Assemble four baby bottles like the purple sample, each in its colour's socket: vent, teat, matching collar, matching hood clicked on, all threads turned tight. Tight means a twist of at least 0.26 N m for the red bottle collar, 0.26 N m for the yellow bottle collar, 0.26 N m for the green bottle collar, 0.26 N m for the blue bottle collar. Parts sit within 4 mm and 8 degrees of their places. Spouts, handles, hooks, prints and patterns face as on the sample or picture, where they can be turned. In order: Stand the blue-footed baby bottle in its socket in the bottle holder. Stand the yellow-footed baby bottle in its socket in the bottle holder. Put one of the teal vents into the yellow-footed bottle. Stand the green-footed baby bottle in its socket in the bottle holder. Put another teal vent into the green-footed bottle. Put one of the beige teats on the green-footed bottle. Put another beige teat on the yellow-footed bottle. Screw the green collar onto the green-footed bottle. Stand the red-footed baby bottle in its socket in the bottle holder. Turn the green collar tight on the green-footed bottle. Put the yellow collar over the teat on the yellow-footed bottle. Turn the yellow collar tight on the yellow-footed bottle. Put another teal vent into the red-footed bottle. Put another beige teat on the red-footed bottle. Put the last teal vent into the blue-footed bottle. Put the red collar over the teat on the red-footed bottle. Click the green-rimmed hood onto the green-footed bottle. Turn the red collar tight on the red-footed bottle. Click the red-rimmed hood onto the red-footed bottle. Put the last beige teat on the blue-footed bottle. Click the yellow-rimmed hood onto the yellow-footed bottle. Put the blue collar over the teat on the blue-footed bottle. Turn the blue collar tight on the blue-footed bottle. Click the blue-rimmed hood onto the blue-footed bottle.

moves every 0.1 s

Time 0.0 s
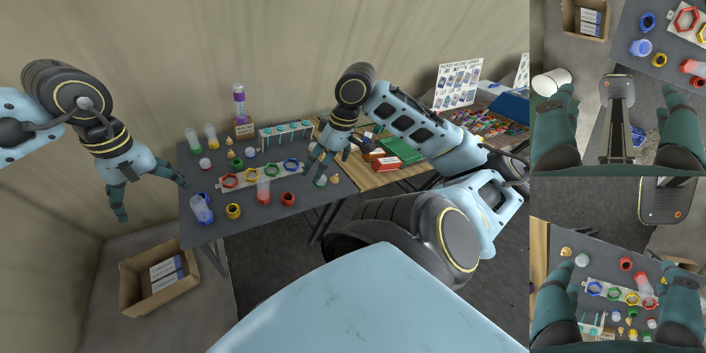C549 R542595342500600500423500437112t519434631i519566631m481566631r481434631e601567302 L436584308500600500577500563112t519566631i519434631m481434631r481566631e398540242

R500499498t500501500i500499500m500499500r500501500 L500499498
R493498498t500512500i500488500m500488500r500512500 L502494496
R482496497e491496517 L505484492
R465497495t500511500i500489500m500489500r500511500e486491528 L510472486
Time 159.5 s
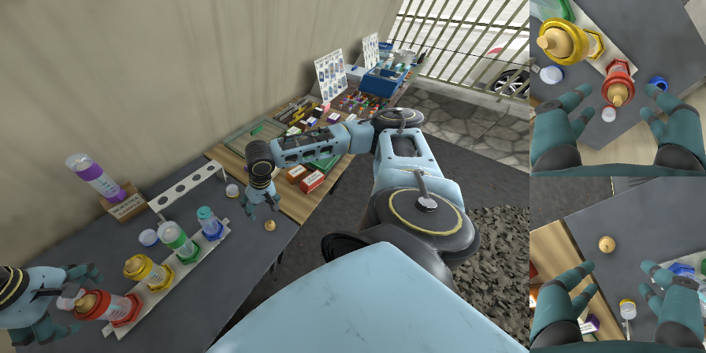C549 R495633328500600500415500447060t518462631i519539631m481538631r481462631e569563335 L399614262500600501505501400067t519542631i519459631m481458631r481542631e381559188

R522539509501492500500 L457492506500487500500
R514529506500494500500 L447515507500480500500
R507517503500496500500 L443532508500477500500
L443543508500476500500
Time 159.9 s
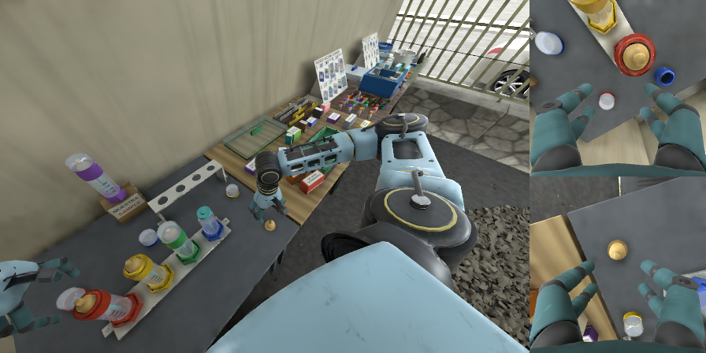C549 R500642330500600500419500441060t518462631i519539631m481538631r481462631e573565333 L383618265501600500524500403067t519542631i519459631m481459631r481542631e381559188

R502503500 L445548507500475501500e499510514
L447551506500475501500
R501500499 L452550506500475502500
L458547505501475502500
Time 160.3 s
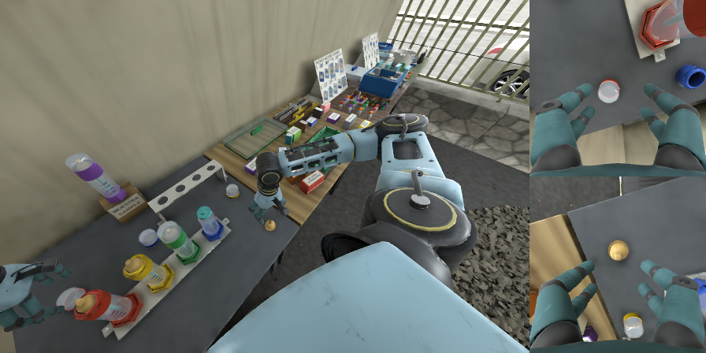C549 R500642330500600500419500441060t518462631i519539631m481538631r481462631e573565332 L367633267501600499549499413067t519542631i519459631m481459631r481542631e381563193

L469539503501479502500
L480530501501484501500
L490520500500490501500
hold
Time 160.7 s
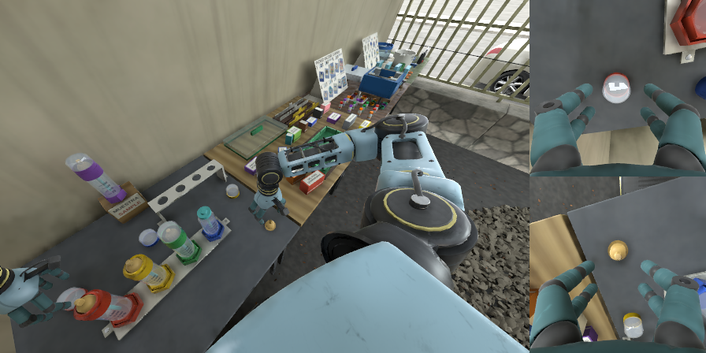C549 R500642330500600500419500441060t518462631i519539631m481538631r481462631e573565332 L360642268501600500564499423067t519542631i519459631m481459631r481542631e381567197

hold
hold
hold
R501509499t500502500i500497500m500498500r500502500e496500502 L500512500501499500500t499497501i500503501m500502500r500497501
R500518499501499500500t500512500i500488500m500488500r500512500e495503503 L499523499t499494501i500506501m500505500r500494501
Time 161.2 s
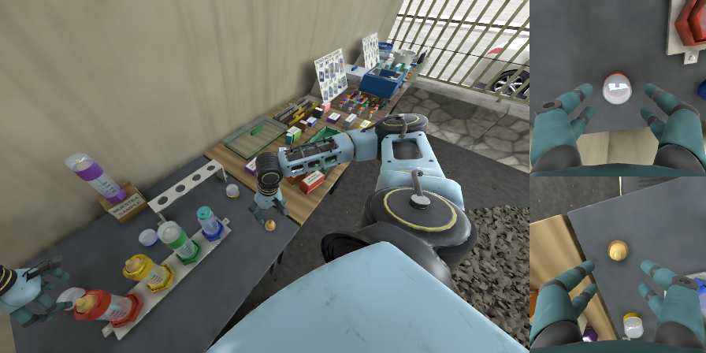C549 R500643330500600500419500441060t518462631i519538631m481538631r481462631e573565333 L360644268500600500565500424066t519541631i519459631m481459631r481541631e381567198

R500525499i500488500e491505504 L499529499r500495500
R500524500t500512500i500488500m500488500r500512500 L500527499t500495500i500505500m500505500r500495500
R500519499t500511500i500488500m500488500r500512500 L500520499t500495500i500505500m500505500r500495500
R501513499t500504499i500493498m500493498r500507498 L501514499t500499500i500501500m500501500r500499500
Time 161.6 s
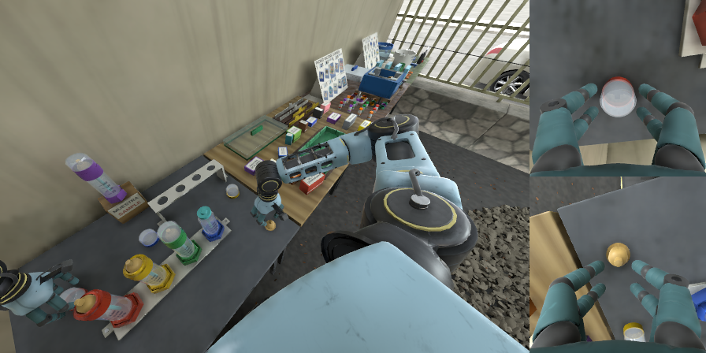C549 R500650330501600500420501440035t518475631i519526631m481526631r481474631e571566333 L360652268500600500565500424054t518535631i519465631m481464631r481536631e382571200

Rt500504500i500496500m500496500r500504500 L501507499t500495499i500508499m500508499r500492499
R501503499t500504499i500494498m500493498r500507498 Lt500499500i500501500m500503500r500498500
R501501500t500511497i500485495m500484495r500515495 Lt500493499i500509499m500509499r500491499
Rt500502500i500497500m500497500r500503500 Lt500501500i500498500m500499500r500501500
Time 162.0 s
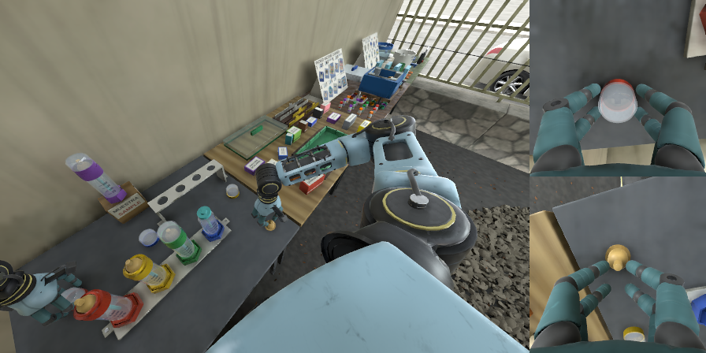C549 R500652330500600500420501440021t518482630i519519630m481518630r481482630e570567334 L360654268500600500565500424046t518532631i519469631m481469631r481531631e382571200

Rt500506498i500491497m500491497r500509497 Lt500501500i500498500
Rt500495502i500507503m500507503r500493503
Rt500501501i500501502m500500502r500499502 Lt500495500i500505500m500505500r500495500
Rt500497502i500505503r500499503 Lt500498500i500503500m500502500r500498500
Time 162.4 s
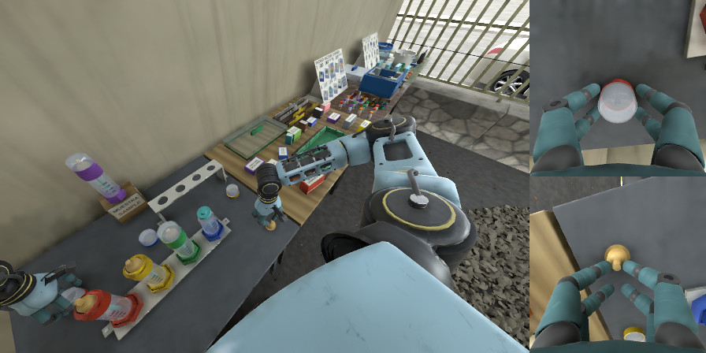C549 R500652330500600500420501440014t518484630i519514629m481513629r481487629e570567334 L360654268500600500565500424047t518532631i519469631m481468631r481531631e382571200

Rt500498501i500503501m500497501r500502501 Lt500493499i500511498m500511498r500489498
Rm500496500r500504500 Lt500495500i500505500m500505500r500495500
Rm500496500r500505500 Li500501500m500499500r500501500
Rm500495500 Li500504499m500504499r500495499
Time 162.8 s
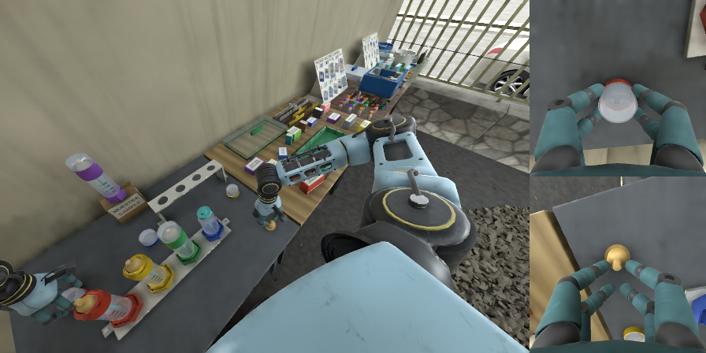C549 R500652330500600501420501440019t518482631i519518631m481510631r481489631e570567334 L360654268500600500565500424035t518525631i519474631m481473631r481528631e382571200

Rm500496500r500504500 Lt500492498i500516496m500516496r500484496
Rm500496500r500505500 Lt500489496i500520493m500521494r500480494
Rt500504498i500495498m500496498r500504498 Li500519494
Rt500511496i500485494m500487493r500513493 Lm500517495
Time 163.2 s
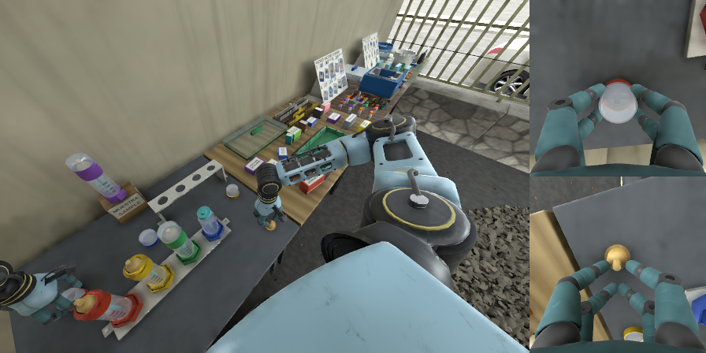C549 R500652330500600501420501440018t518483631i519518631m481507631r481493631e570567334 L360654268500600500565500424031t519524630i519476630m481475630r481526631e382571200

Rt500505500i500496500m500497500r500503500 Li500517495
Rt500499502i500502502
Rt500502499i500496499m500492496r500508496
Rt500511495i500482492m500480489r500520489
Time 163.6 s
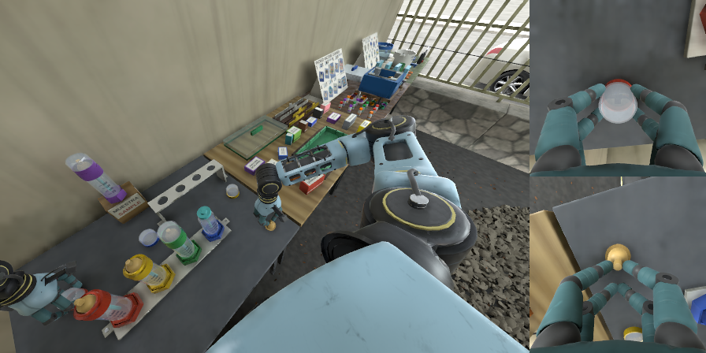C549 R500652330500600501420501440011t518487631i519514630m481506631r481494632e570567334 L360654268500600500565500424031t519524630i519476630m481475631r481526631e382571200

Rt500516492i500475488m500473484r500527484
Ri500478489
Rm500475485
R501496499t500514494 L501496499
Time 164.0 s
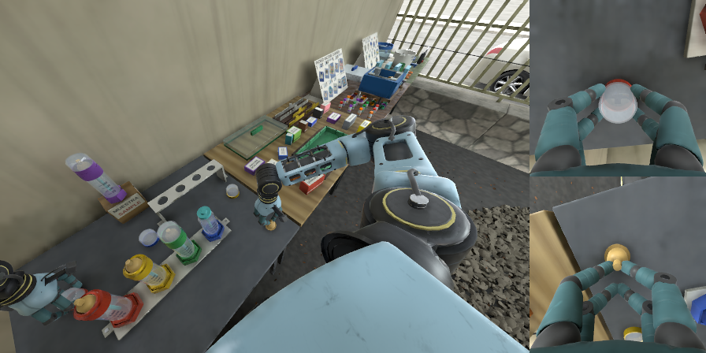C549 R500652330500600501420501440006t518489629i519511629m481505631r481495631e570567334 L360654268500600500565500424031t519524630i519476630m481475631r481526631e382571200

R500492499 L501492499
R499482499 L501482499500495501500
R495473498 L502471499500489500500
R485461497 L508456498500484500500
